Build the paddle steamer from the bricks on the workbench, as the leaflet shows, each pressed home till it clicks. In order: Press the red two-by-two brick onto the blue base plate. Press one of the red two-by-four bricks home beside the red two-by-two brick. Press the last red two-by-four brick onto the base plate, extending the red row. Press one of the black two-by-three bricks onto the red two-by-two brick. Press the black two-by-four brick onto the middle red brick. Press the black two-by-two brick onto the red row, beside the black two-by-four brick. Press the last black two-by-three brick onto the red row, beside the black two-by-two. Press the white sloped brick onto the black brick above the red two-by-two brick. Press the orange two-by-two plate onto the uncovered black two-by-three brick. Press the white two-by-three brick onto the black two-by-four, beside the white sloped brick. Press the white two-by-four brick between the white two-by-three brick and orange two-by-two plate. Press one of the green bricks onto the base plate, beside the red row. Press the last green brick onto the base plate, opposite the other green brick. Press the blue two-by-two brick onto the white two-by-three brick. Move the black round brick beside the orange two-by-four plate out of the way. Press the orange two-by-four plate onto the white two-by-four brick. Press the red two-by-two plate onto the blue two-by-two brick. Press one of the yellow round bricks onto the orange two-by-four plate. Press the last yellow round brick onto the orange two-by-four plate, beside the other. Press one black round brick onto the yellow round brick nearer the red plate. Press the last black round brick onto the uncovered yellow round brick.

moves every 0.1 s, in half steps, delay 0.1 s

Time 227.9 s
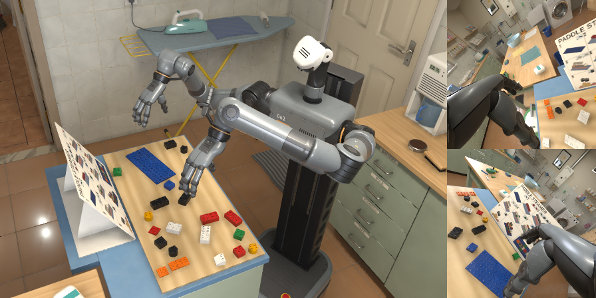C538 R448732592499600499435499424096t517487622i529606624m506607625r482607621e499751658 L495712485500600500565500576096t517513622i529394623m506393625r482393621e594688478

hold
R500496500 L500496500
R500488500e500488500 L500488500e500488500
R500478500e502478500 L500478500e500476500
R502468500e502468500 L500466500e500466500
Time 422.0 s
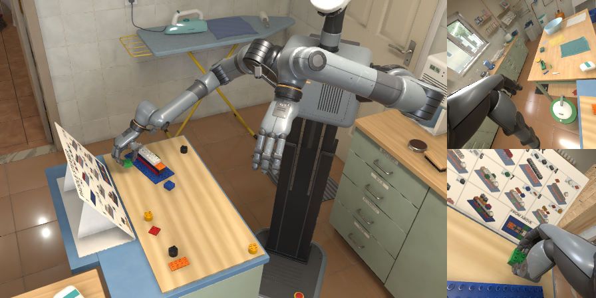C538 R419779582503600491409499459026t517525623i525567625m506567624r487542557e513712647 L538663455500600500534500594096t517513622i529394623m506393625r482393621e633638483

R507498503498460500500
R507498503498464500500
R505500503500478498500
R500500502
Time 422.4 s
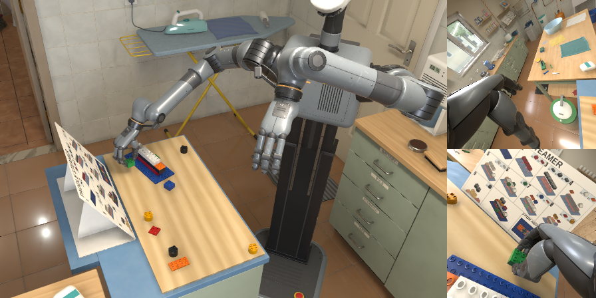C538 R421779583505600492423499436026t517525623i525567625m506567624r487542557e506700650 L538663455500600500534500594096t517513622i529394623m506393625r482393621e633638483

hold
hold
hold
hold
R504500501500484500500
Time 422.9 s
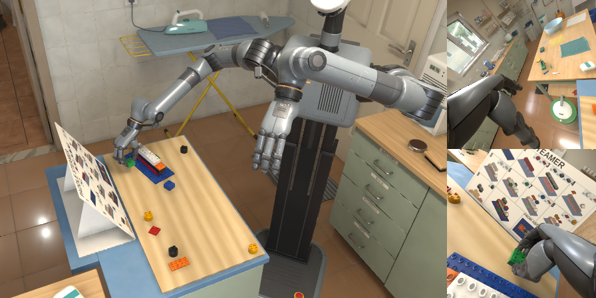C538 R421779583506600492424499435026t517525623i525567625m506567624r487542557e504698650 L538663455500600500534500594096t517513622i529394623m506393625r482393621e633638483

R507500503500468500500
R507500503500462500500
R506500501498462500500
R506498501498460498500
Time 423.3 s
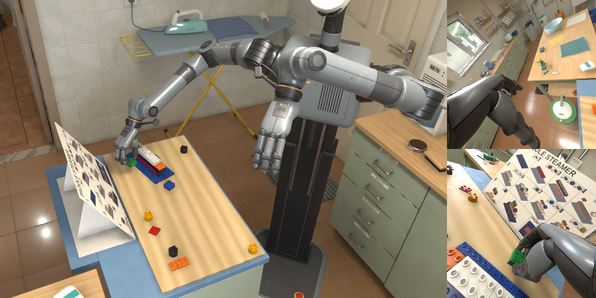C538 R422779583507600494440499420026t517525623i525567625m506567624r487542557e501694650 L538663455500600500534500594096t517513622i529394623m506393625r482393621e633638483

R506498501500460498500
R506498501500460500500
R506498501500460500500
R506498501500460500500
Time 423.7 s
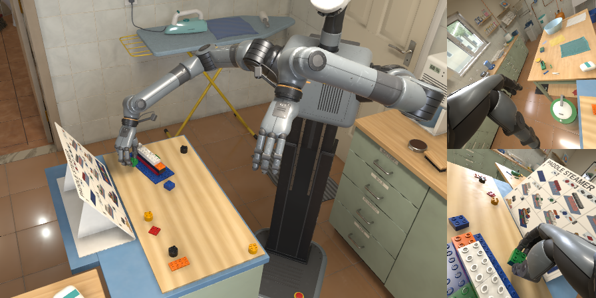C538 R423779583509600496466499406026t517525623i525567625m506567624r487542557e498697646 L538663455500600500534500594096t517513622i529394623m506393625r482393621e633638483

R506498501500462500500
R506500501500462498500
R506500501500462498500
R506500501500462500500
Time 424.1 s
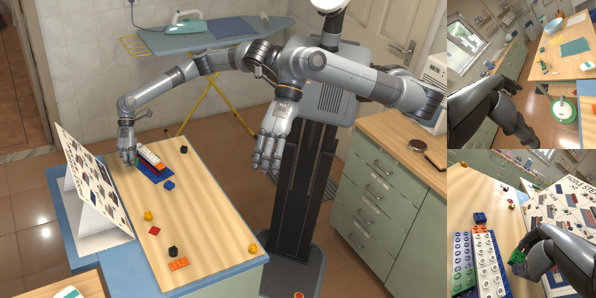C538 R425779584510600498490499400026t517525623i525567625m506567624r487542557e495699641 L538663455500600500534500594096t517513622i529394623m506393625r482393621e633638483

R507500503500462500500
R507498503500460500500
R506498501500460500500
R506500501500462498500
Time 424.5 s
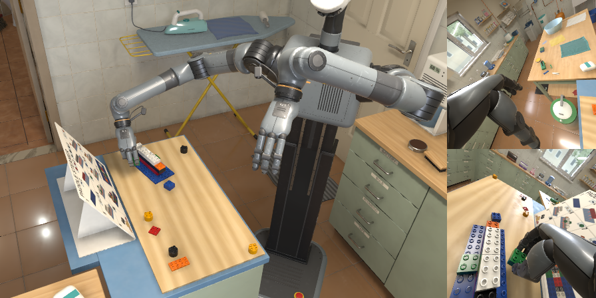C538 R426779584509600501523499403026t517525623i525567625m506567624r487542557e490701636 L538663455500600500534500594096t517513622i529394623m506393625r482393621e633638483

R507500503500462498500
R504498501502462500500
R506498501502462500500
R506500501500464500500
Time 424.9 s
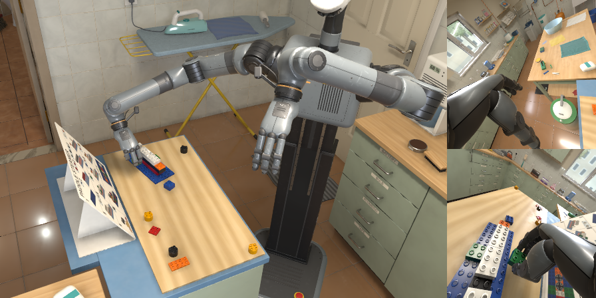C538 R427779584509599504550499413026t517525623i525567625m506567624r487542557e486701629 L538663455500600500534500594096t517513622i529394623m506393625r482393621e633638483

R507502503500468500500
R504510501500478500500
R502520500500486500500
R502522500
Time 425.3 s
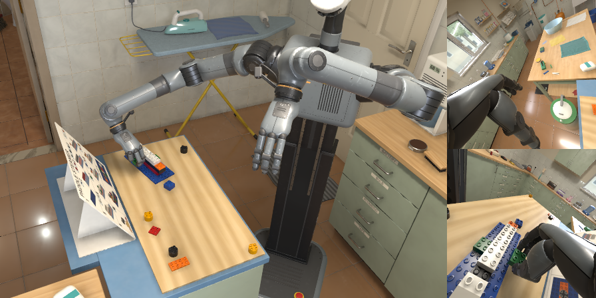C538 R428780585508600505566498425026t517525623i525567625m506567624r487542557e483702623 L538663455500600500534500594096t517513622i529394623m506393625r482393621e633638483

R502516500
hold
hold
hold
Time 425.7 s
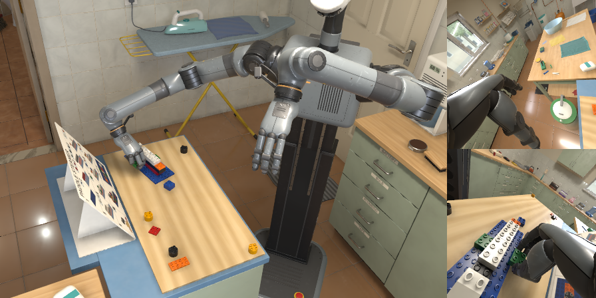C538 R429783585508599506568499426026t517525623i525567625m506567624r487542557e483703620 L538663455500600500534500594096t517513622i529394623m506393625r482393621e633638483

R500500500
hold
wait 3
R505502505
R510506508e503494514
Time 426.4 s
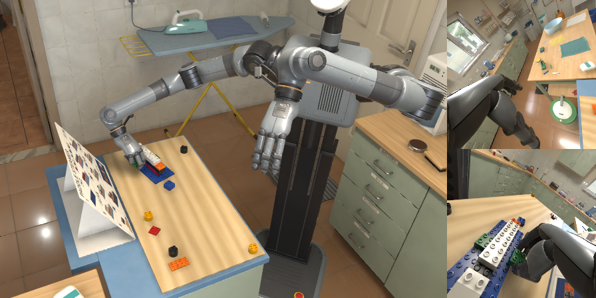C538 R429783585508599506568499426026t517525623i525567625m506567624r487542557e483703620 L538663455500600500534500594096t517513622i529394623m506393625r482393621e632638483

R513508512e506492517
R515508513498500502500e511498522
R513508512
R508506508
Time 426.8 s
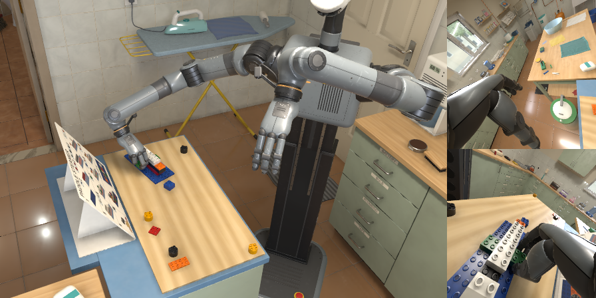C538 R431785587507600505568499426026t517525623i525567625m506567624r487542557e484702624 L538663455500600500534500594096t517513622i529394623m506393625r482393621e633638483

R505504503
R502504500
R502506500
R502504500
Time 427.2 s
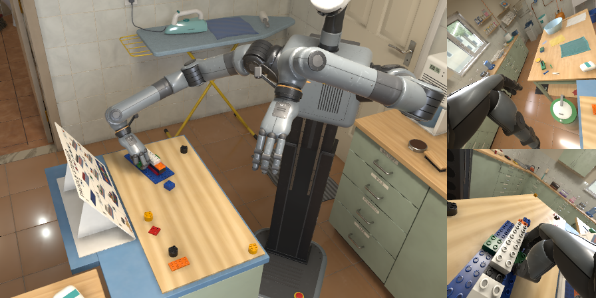C538 R432786588507600505568499426026t517525623i525567625m506567624r487542557e485703625 L538663455500600500534500594096t517513622i529394623m506393625r482393621e633638483

R500506500
R500508500
R500512500
R500516500
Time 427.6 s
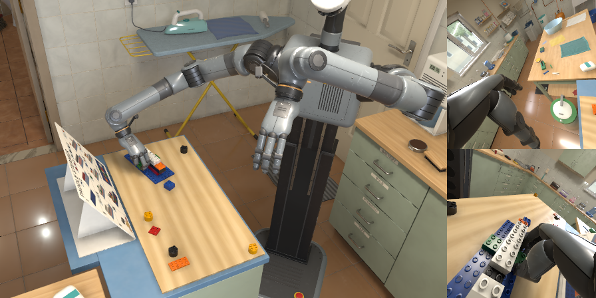C538 R432787588507600505568499426026t517525623i525566625m506567624r487542557e485703624 L538662456500600500534500594096t517513622i529394623m506393625r482393621e633638483

R500518500
R500518500i499483494m500486495r500501500
R500522500
R500526500
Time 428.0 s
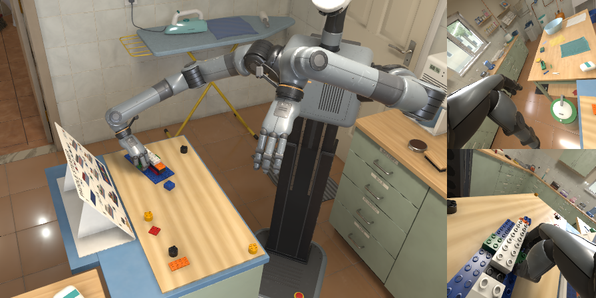C538 R432788588507600505568499426025t517525623i525566624m506566624r486543557e485704623 L539662456500600500534500594096t517513622i529394623m506393625r482393621e633638483

R500526500
R500526500 L491502498
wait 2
R500520500t502524493i499488497m500489497
R500514500t500508498i500496499m500496499
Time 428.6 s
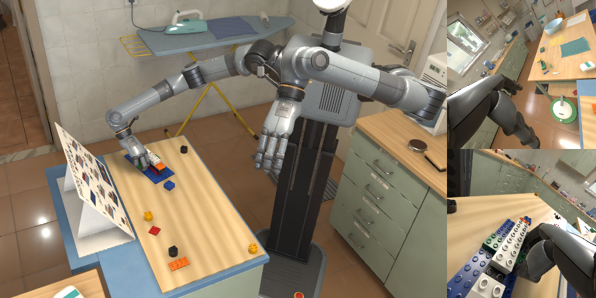C538 R432788587506600505568500426025t517524623i525566624m506566623r486543557e485704623 L539662456500600500534500594096t517513622i529394623m506393625r482393621e633638483

R500510500t500499500i500501500m500501500
R500504500t500499500i500501500
R498500502t500499500i500502500m500502500 L494500501
R500496502t500499500i500502500m500502500
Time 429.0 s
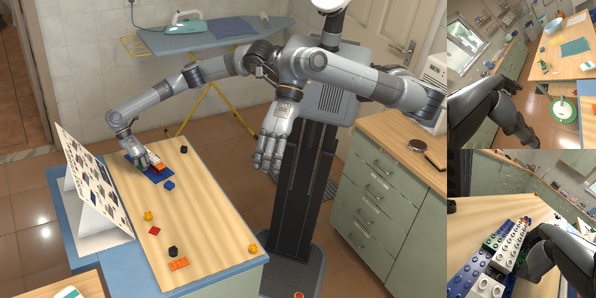C538 R432788587507600505568499426029t517522623i525567624m506567624r486543557e485704624 L538663455500600500534500594096t517513622i529394623m506393625r482393621e633638483

R500488502t500495500i501506500m500506500r500499501
R500478500t500489500i501512500m500512500r500499505 L502500500
R500462500t500491500r500497507
R502446500500502500500t500495500r500498507
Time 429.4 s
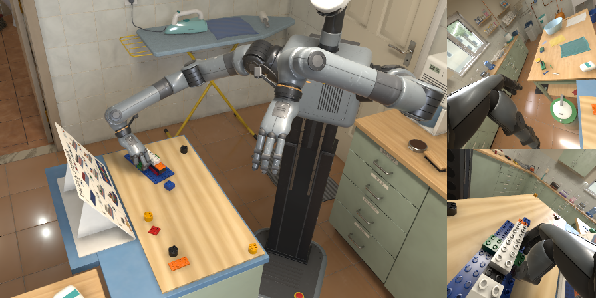C538 R432786587507600505568499426040t517517623i526574624m506574624r487542558e485703625 L538663455500600500534500594096t517513622i529394623m506393625r482393621e633638483

R504440499500506500500m500503500r500499505
R507444496500510500500r500500503
R518462488498522500500r500500502e518474545
R524478480498532500500m500500501
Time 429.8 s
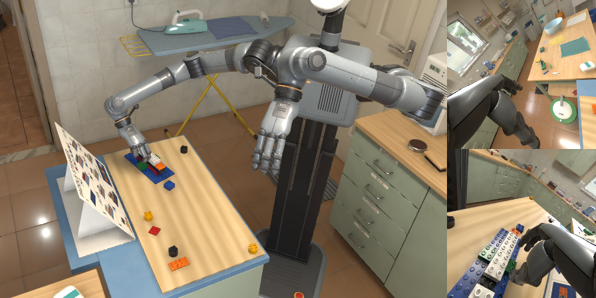C538 R433774587507600505565499424052t517512623i527580624m506581624r487540566e487697633 L538663455500600500534500594096t517513622i529394623m506393625r482393621e633638483

R528490477498536502500
R530496477498538502500
R532500477498538502500
R532500477498538502500
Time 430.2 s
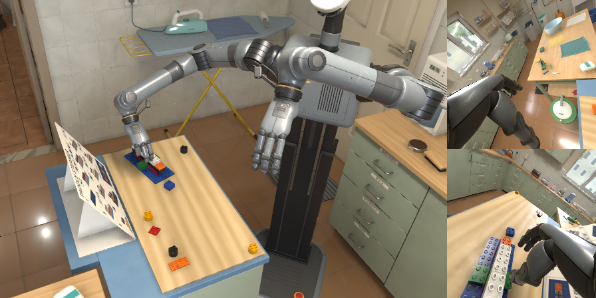C538 R438771582506600503543500410052t517512623i527580624m506581625r487540567e493694643 L538663455500600500534500594096t517513622i529394623m506393625r482393621e632638483

R532500477498538502500
R530500477498540502500
R530502477498540502500e531486530
R530502477500538502500
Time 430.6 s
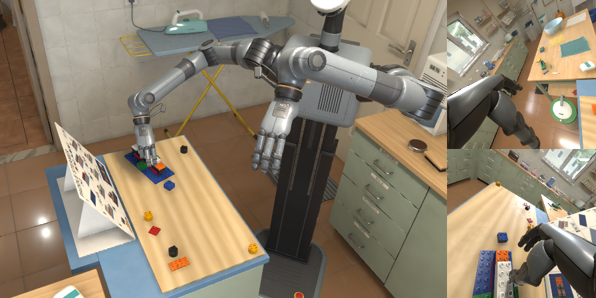C538 R445771577505600500515500401052t517512623i527580624m506581625r487540567e502693651 L538663455500600500534500594096t517513622i529394623m506393625r482393621e632638483

R530500477500538502500e530490524
R531500475500538502500e544516521
R531500475501538504500e558544514
R529500475501538504500e561552507
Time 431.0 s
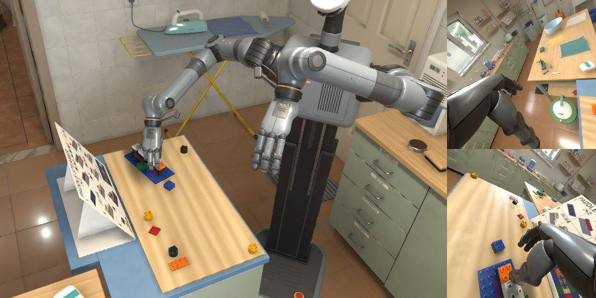C538 R451771572504600500487500401052t517512623i527580624m506581625r487540567e509692656 L538663455500600500534500594096t517513622i529394623m506393625r482393621e632638483

R529502475500538502500e556548502
R529506473500538502500
R527520474501538504500
R525536476501536504500
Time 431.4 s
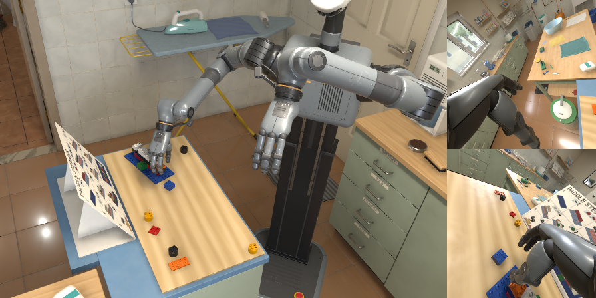C538 R458772567502600499459500409052t517512623i527580624m506581625r487540567e521703657 L538663456500600500534500594096t517513622i529394623m506393625r482393621e632638483

R522542481501528504500
R515538486500520502500
R508530492
R503520497
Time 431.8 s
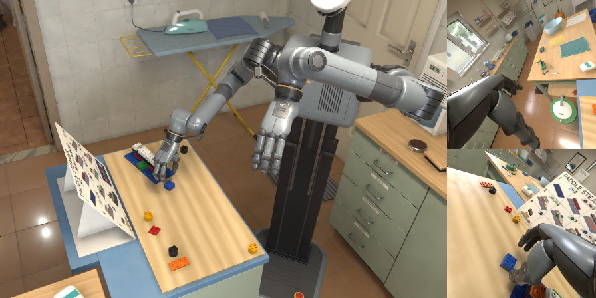C538 R462780563500600499441499420052t517512623i527581624m506581625r487540567e532716650 L538663455500600500534500594096t517513622i529394623m506393625r482393621e632638483

hold
hold
R500500502500502500500
hold
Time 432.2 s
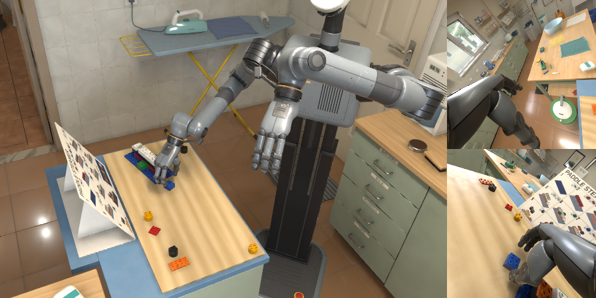C538 R463782562500600499440499420052t517512623i527581624m506581625r487540567e533717649 L538663455500600500534500594096t517513622i529394623m506393625r482393621e633638483

R500500500
hold
Re521520483
Re544540466
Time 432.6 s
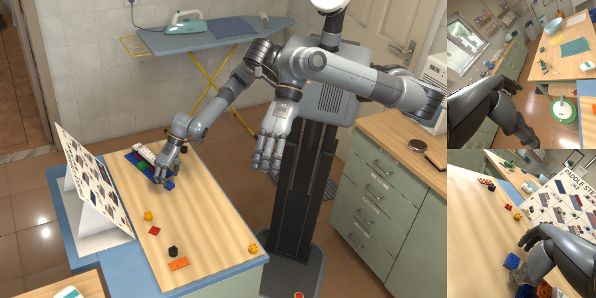C538 R463782562500600499439499421052t517512623i527581624m506581625r487540567e534718649 L538663455500600500534500594096t517513622i529394623m506393625r482393621e633638483

R500498498e553548451
Re551546446
Re550544440
R500500500500498502500e547540436
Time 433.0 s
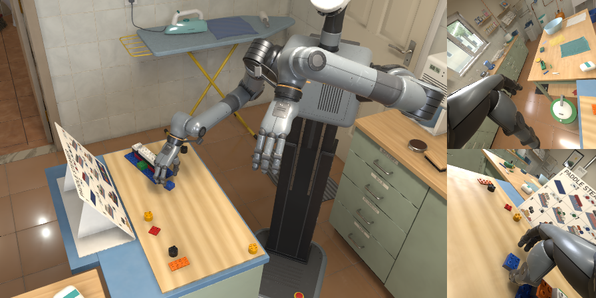C538 R462782562500600499439499421052t517512623i527581624m506581625r487540567e544727640 L538663455500600500534500594096t517513622i529394623m506393625r482393621e633638483

Re544536431
Re535528437
hold
R500498498
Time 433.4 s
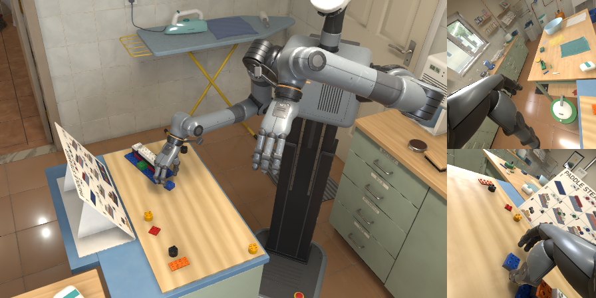C538 R463782563500600499440499420052t517512623i527581624m506581625r487540567e553734626 L538663455500600500534500594096t517513622i529394623m506393625r482393621e632638483

hold
hold
hold
R500510500500502500500t500505500i500495500m500495500
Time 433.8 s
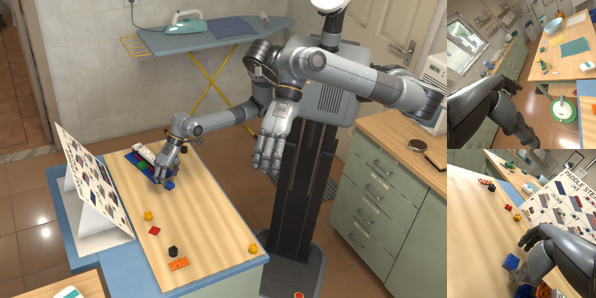C538 R462782562499600499440499420052t517512623i527581624m506581625r487540567e554735625 L538663456500600500534500594096t517513622i529394623m506393625r482393621e632638483

R502520500e498496509
R502530500500502500500t500505500m500495500e490492519
R500534502500502500500t500504500i500496500m500495500e487490523
R500528502t500504500i500496500m500495500e488492519
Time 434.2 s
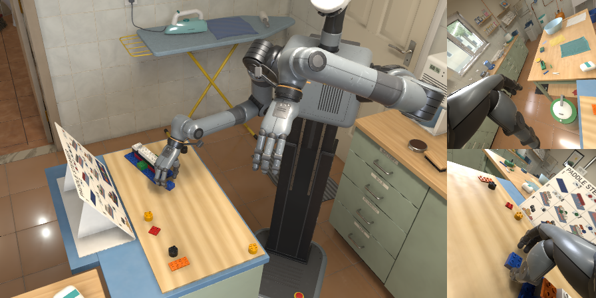C538 R463786562499600500439499421044t517516623i526576624m506576625r487540567e553734627 L538663455500600500534500594096t517513622i529394623m506393625r482393621e633638483

R500516502i500496500m500495500e489494515
R500508502t499503500i500496500m500495500e494496510
R502502500t499503500i500496500m500495500
Rt500504500i500496500m500495500
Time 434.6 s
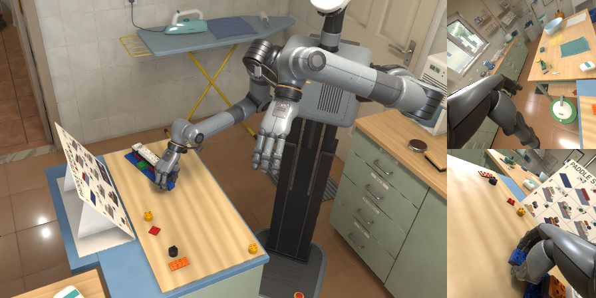C538 R462790563500600500438499421034t517520623i526571624m506570625r487540567e551732630 L538663455500600500534500594096t517513622i529394623m506393625r482393621e633638483

Rt500504500i500496500m500495500
Rt500499500i500496500m500499499
Rt500501500i500501500m500498499
Rt501513497i500496499m500493497r500500499
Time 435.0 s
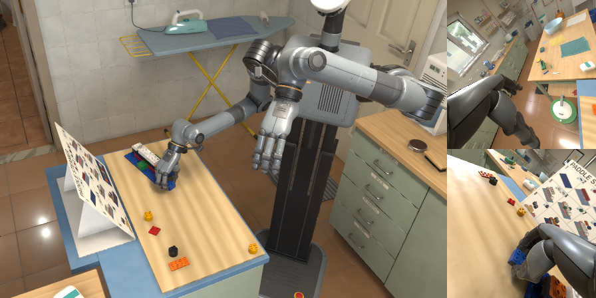C538 R463790563500600499438499421029t517521624i525568625m506567625r487540567e551732630 L538663455500600500534500594096t517513622i529394623m506393625r482393621e633638483

Rt502526493i499491497m500488496r500500497
Rt503533489i499485496m500485494
Rt503531490r500500497
Ri499484495m500483493r500500497
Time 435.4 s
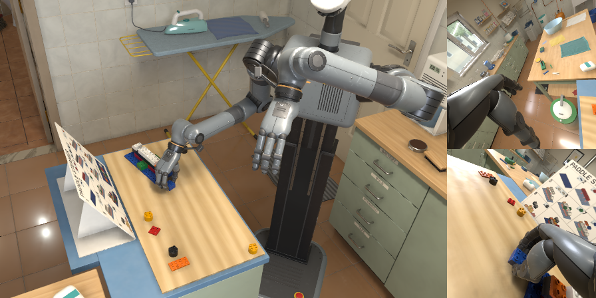C538 R463790563500600499438499421026t517524623i525567624m506566625r487540564e551732630 L538663455500600500534500594096t517513622i529394623m506393625r482393621e632638483

Rr500500497
R500498500t504531489r500500497
R500490500e493496508
R500480500r500501497e488490519
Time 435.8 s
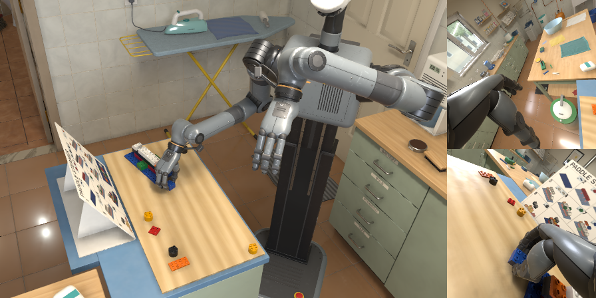C538 R463790563500600499438499421026t516524623i525566624m506566624r487540561e551732630 L538663455500600500534500594096t517513622i529394623m506393625r482393621e632638483

R499462504e476480538
R494446510e466470551
R482432522500502500500r500501498e466468549
R468428540500504500500e478478529
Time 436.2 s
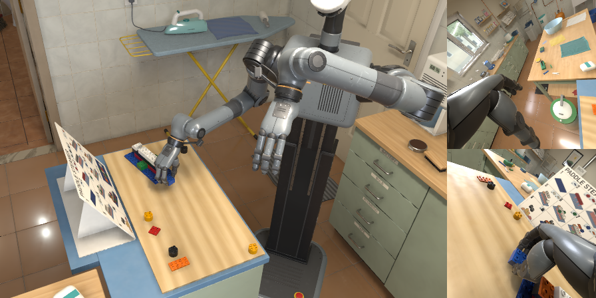C538 R462782563499600500438499421026t516524623i525567624m506566624r487541558e546728638 L538663455500600500534500594096t517513622i529394623m506393625r482393621e632638483

R452442560500506498500e482482522
R441460575500506498500e475478526
R432478583500506500500
R431494585500508500500
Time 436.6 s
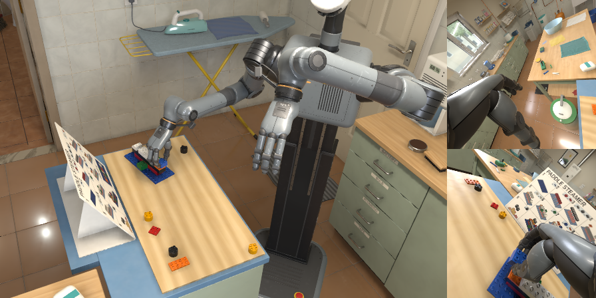C538 R453770575500600499435499424026t516524623i525567624m506566624r487542556e541723644 L538663455500600500534500594096t517513622i529394623m506393625r482393621e633638483

R434500580500508500500
R441500575500506500500
R450500560498504502500
R461500547500504502500
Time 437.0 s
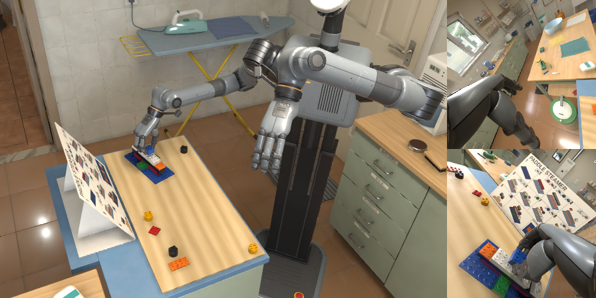C538 R438769592500600499432499427026t516524623i525567624m506566624r487542556e535719648 L538663456500600500534500594096t517513622i529394623m506393625r482393621e633638483

R476502530500504500500
R485504518
R493508508
R498510502
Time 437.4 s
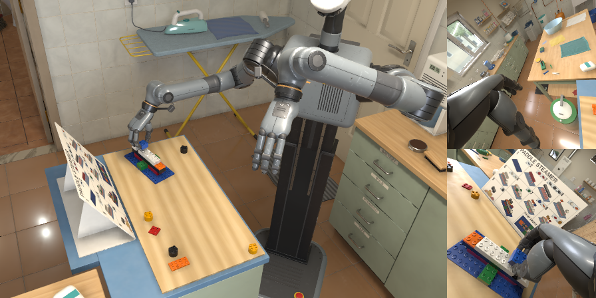C538 R432769599500600498430498429026t516524623i525567624m506566624r487542556e532717649 L538663455500600500534500594096t517513622i529394623m506393625r482393621e633638483

R502508500
hold
hold
hold
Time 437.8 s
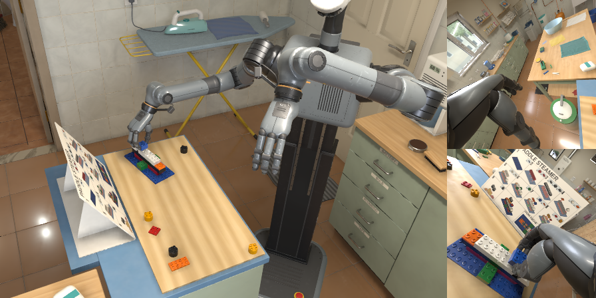C538 R432771600499600498430498429026t516524623i525567624m506566624r487542556e532718649 L538663455500600500534500594096t517513622i529394623m506393625r482393621e632638483

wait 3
R502502502
R503504503500502502500
R505506503
R504506501502502502500
R502504500
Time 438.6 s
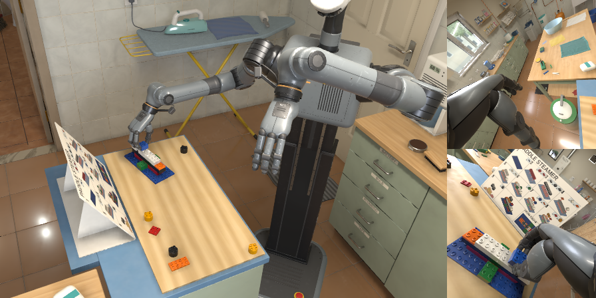C538 R433771600499600498429498429026t516524623i525567624m506566624r487542556e533718649 L538663455500600500534500594096t517513622i529394623m506393625r482393621e632638483

R500504500
R498504500
R498504500
R498504500
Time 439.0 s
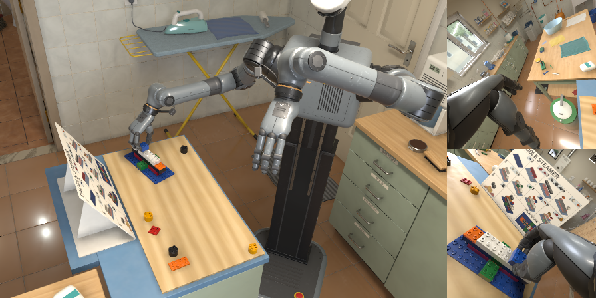C538 R433773600498600499429498430026t516524623i525567624m506566624r487542556e533719648 L538663455500600500534500594096t517513622i529394623m506393625r482393621e632638483

R500508500
R500514500
R500520500
R500524500
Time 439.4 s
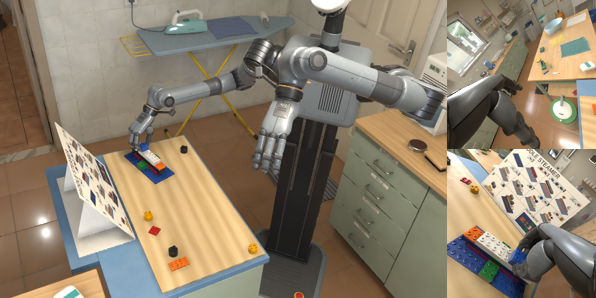C538 R433773600498600499429498430026t516524623i525566624m506566624r487542556e533719648 L538663455500600500534500594096t517513622i529394623m506393625r482393621e632638483

R500524500
R500526500t505532489m500485494r500501500
Rt504531489i499486496m500484494
hold
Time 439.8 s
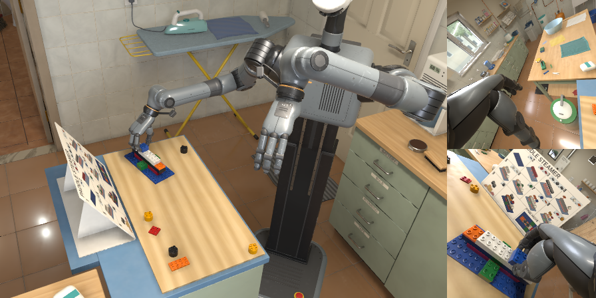C538 R433774600497600499429497430025t516524623i525566624m506565624r486542556e533719648 L539663455500600500534500594096t517513622i529394623m506393625r482393621e632638483

hold
R500518500t502517496i499493498m500492497 L492500500
R500514500t500501500i500500501m500500501
R500508500t500499500i500501500m500501500
R500502502t500499500i500502500m500502500
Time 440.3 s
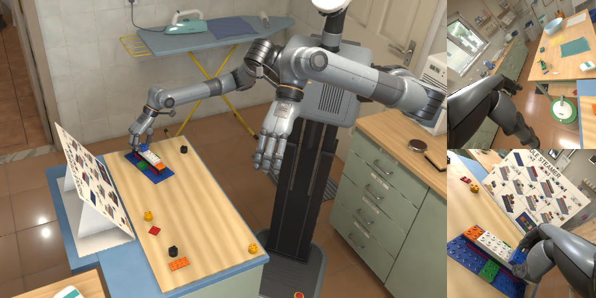C538 R433774600498600500429498430028t516522623i525567625m506566625r486543556e533719648 L538663455500600500534500594096t517513622i529394623m506393625r482393621e633638483

R500496502t500499500i500502499m500502499
R500492502t500498500i500503500m500503500
R502486500t500493500i501508500m500509500r500498504
R502482500t501490500i501512501m500512500r500497506
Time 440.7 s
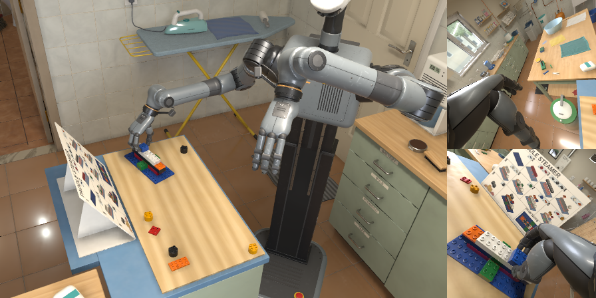C538 R433773600498600499429498430033t516520623i526570624m506569624r486543556e533719648 L538663455500600500534500594096t517513622i529394623m506393625r482393621e633638483

R500472498t501493500i501509500m500510500r500498507
R501466494r500499506
R508472480r500500504
R514484460500502500500i500501500r500500503
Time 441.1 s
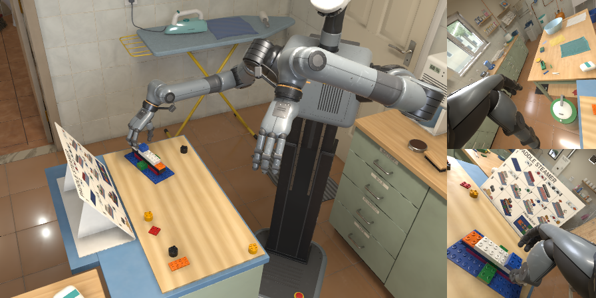C538 R433767599498600499429498430052t517512623i527580624m506581625r487540564e533717650 L538663455500600500534500594096t517513622i529394623m506393625r482393621e633638483

R523494436500504500500
R529498418500504500500
R531500407500504500500
R534500402500504500500
